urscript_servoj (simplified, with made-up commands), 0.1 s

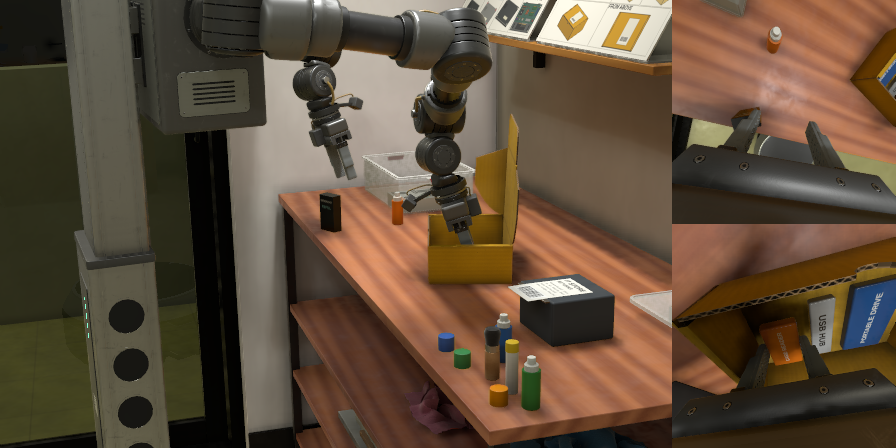R joints 83 4 -126 85 -59 -21 -162, 543 -112 820, 27 -13 -95, 41 91 0, 43. L joints 86 51 -113 129 -58 -30 -18, 427 272 921, 26 -13 -96, 0 -99 14, 64. Torso joints 817. Base. Camera -313 -1810 1406, 31 91 -26, 94 -33 -3
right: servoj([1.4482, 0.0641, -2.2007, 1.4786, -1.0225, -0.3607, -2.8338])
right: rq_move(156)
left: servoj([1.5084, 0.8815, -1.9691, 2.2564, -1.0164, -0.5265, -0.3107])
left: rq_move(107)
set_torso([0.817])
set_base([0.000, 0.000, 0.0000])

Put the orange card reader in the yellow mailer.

right: servoj([1.4150, 0.0568, -2.2161, 1.4412, -0.9894, -0.3746, -2.8573])
right: rq_move(179)
set_base([0.000, 0.000, -0.0001])
